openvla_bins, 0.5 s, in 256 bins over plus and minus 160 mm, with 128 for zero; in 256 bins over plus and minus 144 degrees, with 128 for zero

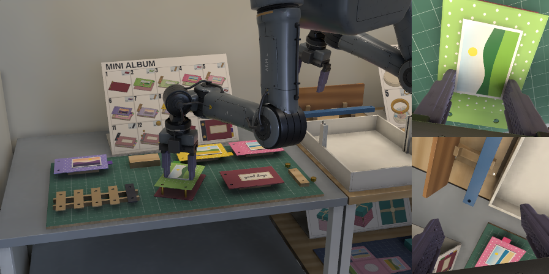R 332 -179 1799, -12 87 48, 70 42 -58, 94. L -72 98 1494, 1 93 38, 97 8 -22, 59. Base. Camera 702, -1 -93 -37

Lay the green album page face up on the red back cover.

128 128 128 128 128 128 255 128 140 133 128 128 128 144 128 128 128
